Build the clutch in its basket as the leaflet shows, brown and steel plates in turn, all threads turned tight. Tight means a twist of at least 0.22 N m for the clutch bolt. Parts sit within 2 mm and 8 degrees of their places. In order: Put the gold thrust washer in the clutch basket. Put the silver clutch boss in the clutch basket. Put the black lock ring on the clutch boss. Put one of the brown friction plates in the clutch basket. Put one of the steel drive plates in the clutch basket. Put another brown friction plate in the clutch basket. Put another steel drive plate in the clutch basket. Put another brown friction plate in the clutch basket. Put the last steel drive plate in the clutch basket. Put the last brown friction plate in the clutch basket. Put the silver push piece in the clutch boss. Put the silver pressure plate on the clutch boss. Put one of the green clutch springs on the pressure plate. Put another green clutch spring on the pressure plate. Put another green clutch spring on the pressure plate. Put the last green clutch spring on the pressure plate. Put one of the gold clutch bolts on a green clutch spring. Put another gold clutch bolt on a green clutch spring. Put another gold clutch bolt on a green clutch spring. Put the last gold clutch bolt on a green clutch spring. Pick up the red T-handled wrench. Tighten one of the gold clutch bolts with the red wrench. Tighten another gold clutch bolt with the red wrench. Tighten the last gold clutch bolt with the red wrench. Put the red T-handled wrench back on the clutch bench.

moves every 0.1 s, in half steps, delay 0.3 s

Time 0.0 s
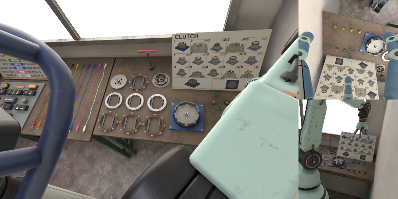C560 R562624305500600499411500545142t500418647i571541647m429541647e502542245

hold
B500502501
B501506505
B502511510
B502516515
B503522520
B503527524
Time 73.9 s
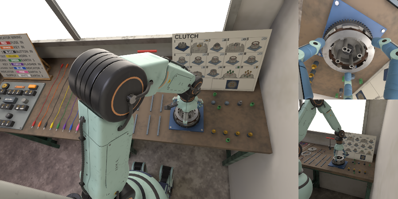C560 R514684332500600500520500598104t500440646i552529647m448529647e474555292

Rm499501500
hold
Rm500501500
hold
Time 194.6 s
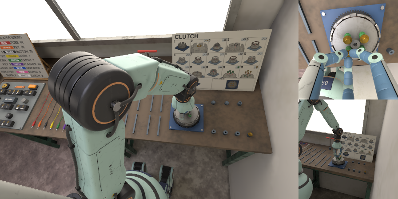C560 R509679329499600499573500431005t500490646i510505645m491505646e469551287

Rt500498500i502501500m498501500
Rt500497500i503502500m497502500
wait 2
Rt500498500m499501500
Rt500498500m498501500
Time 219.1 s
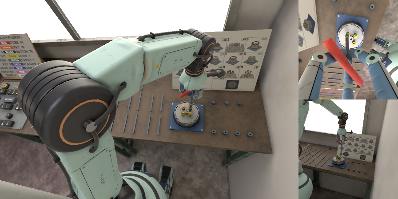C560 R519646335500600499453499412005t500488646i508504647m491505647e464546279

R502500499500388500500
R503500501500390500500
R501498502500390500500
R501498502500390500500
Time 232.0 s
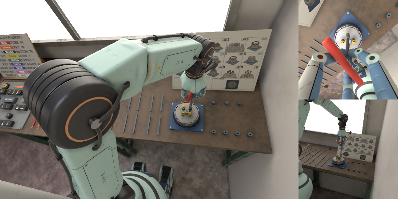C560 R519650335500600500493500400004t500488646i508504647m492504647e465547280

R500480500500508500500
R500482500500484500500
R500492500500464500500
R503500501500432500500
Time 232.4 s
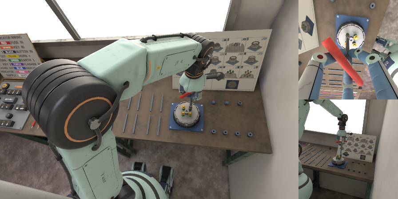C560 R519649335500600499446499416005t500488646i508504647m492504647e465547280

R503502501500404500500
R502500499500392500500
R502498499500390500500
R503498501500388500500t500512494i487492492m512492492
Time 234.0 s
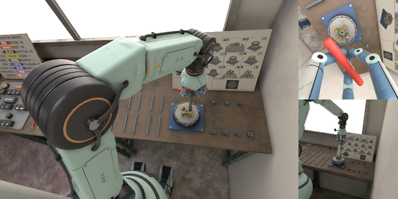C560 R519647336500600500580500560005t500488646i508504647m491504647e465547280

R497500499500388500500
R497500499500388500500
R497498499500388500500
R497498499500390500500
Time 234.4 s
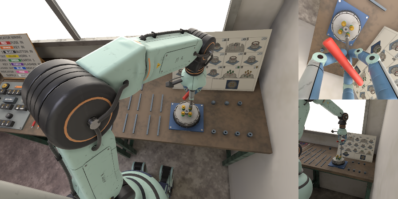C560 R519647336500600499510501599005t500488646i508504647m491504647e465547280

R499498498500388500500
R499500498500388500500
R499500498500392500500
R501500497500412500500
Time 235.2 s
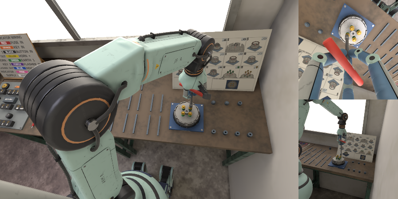C560 R518647336499600499400500507005t500488646i508504647m491504647e464547279

R500500500500500500500
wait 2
R499500498
R496502497
R496508497
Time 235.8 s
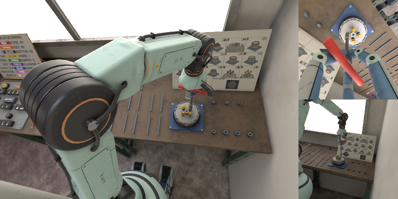C560 R518647336499600499400499492005t500488646i508504647m491504647e464547279

R497512499500502500500
R500510500500514500500
R501506502500532500500
R501502502500564500500
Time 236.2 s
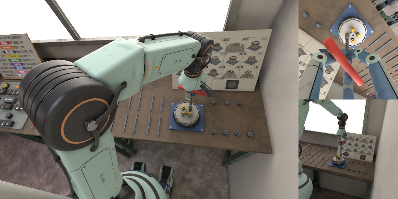C560 R518649335499600499400499492005t500488646i508504647m491504647e464547279

R501500502500594500500
R501500502500608500500
R504500503500612500500
R504500503500612500500
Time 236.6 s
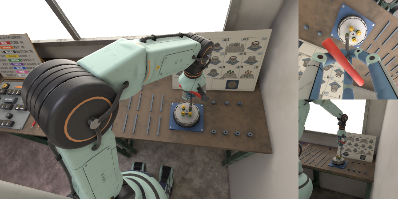C560 R518650336499600499404500528005t500488646i508504647m492504647e465547280

R503500501500612500500
R502500499500612500500
R502500499500612500500
R503500501500612500500
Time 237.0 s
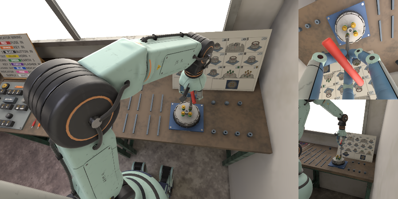C560 R518650336500600500456500590005t500488646i508504647m492504647e465547280

R501500502500612500500
R501500502500612500500
R502500499500612500500
R502500499500612500500
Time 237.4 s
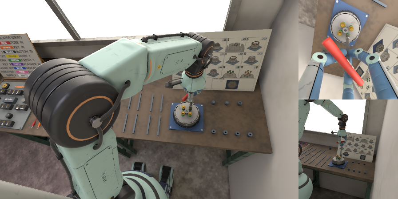C560 R519650336500600500538500593005t500488646i508504647m492504647e465547280

R502500499500612500500
R502500499500610500500
R501500497500612500500
R501500497500614500500
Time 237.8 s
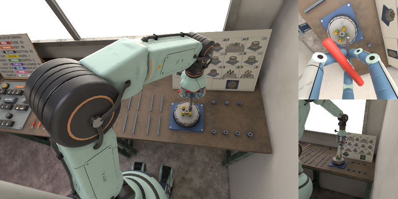C560 R519650336500600499590500543005t500488646i508504647m492504647e465547281

R501500497500612500500
R499500498500612500500
R499500498502612499500
R499500498502612499500
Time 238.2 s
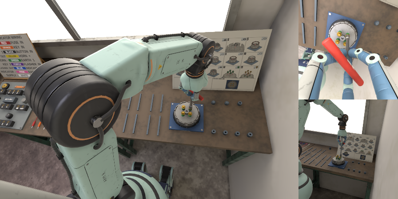C560 R519650336500600499588500453005t500488646i508504647m492504647e465547281

R499500498500612500500
R497500499501612502500
R497500499500608500500
R499500498500588500500
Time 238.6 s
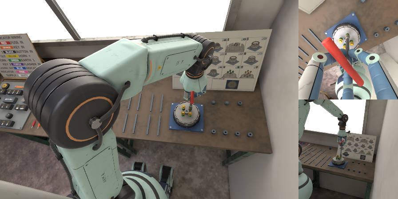C560 R519650335500600500534500406005t500488646i508504647m492504647e465547280

R500498500500564500500
R500488500500536500500
R498480501500510500500
R500482500500484500500
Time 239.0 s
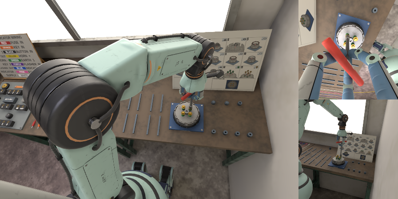C560 R519650335500600499455499411005t500488646i508504647m492504647e465547280

R500494500500462500500
R503500501500432500500
R501500502500404500500
R501498502500392500500
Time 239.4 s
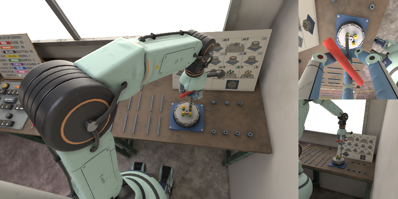C560 R519647335500600499453499412005t500488646i508504647m491504647e464547279

R501498502500390500500
R501500502500388500500
R501500502500388500500t500513493i488492492m511492493
R500500500500388500500
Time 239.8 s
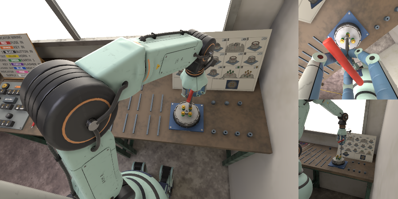C560 R519647335500600499522499402005t500488646i508504647m491504647e464547279

R500498500500390500500
R499498503500388500500
R499500503500388500500
R498500501500390500500
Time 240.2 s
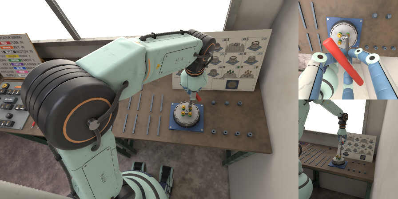C560 R519648336500600499587500451005t500488646i508504647m491504647e465547280

R498498501500388500500
R498498501500388500500
R498500501498388501500
R497500499498390501500
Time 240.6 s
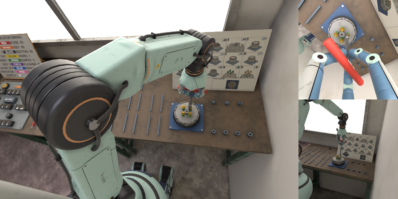C560 R519648336500600500598500521005t500488646i508504647m491504647e464547280

R499500498500390500500
R499498498500388500500
R499498498500388500500
R498498501500390500500
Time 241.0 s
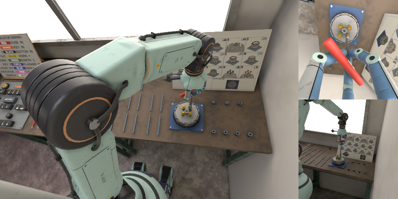C560 R519648336500600499550501587005t500488646i508504647m491504647e464547280

R499500498500388500500
R499500498500388500500
R499498498500388500500
R501498497499390498500
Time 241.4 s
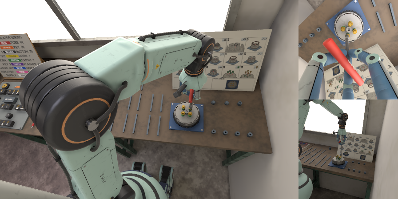C560 R518647336500600500460500591005t500488646i508504647m491504647e464547279

R502500499499392498500
R500500500500412500500
R500498500500438500500
R499498498500466500500
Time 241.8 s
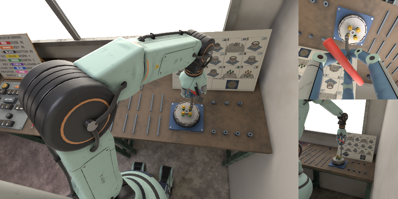C560 R518647335500600499405500531005t500488646i508504647m491504647e464546279

hold
R500500500
hold
R500500500500500500500
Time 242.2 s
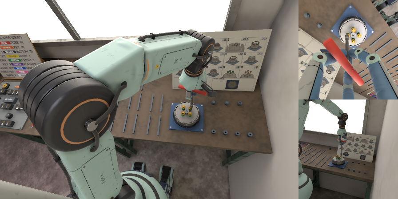C560 R518647335500600499400500493005t500488646i508504647m491504647e464546279

R497502499
R493504499
hold
hold
R500506500
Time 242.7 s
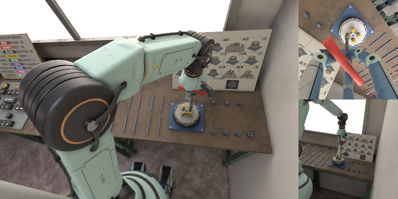C560 R518648335500600499400500492005t500488646i508504647m491504647e464547279

R500512500500502500500
R500510500500514500500
R501504502500530500500
R501502502500560500500
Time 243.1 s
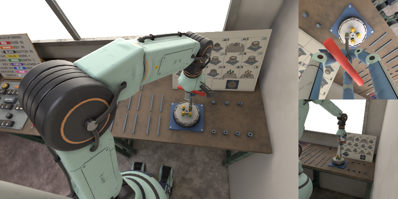C560 R517649335500600499400500492005t500488646i508504647m491504647e464547279

R502500504500590500500
R504500503500604500500
R504500503500606500500
R504500503500606500500
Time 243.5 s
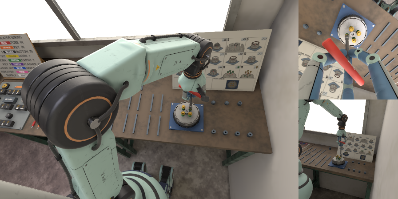C560 R518650336500600499401500517005t500488646i508504647m491504647e465547280

R503500501500604500500
R503500501500606500500
R503500501500606500500
R502500499500604500500
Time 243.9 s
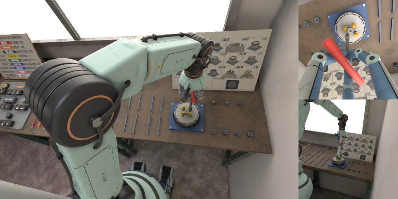C560 R518650336500600499442500582005t500488646i508504647m491504647e465547281

R502500499500606500500
R502500499500606500500
R502500499500604500500i487493492
R502500499500606500500
